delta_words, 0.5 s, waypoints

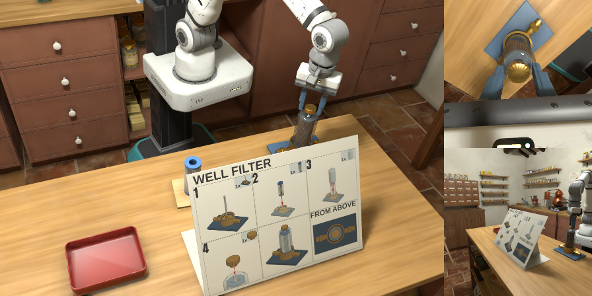R 294 772 959, -1 100 0, -93 -1 37, 41. Camera 956, 4 70 71, 100 -6 0

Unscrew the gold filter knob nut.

R right 0 cw 65
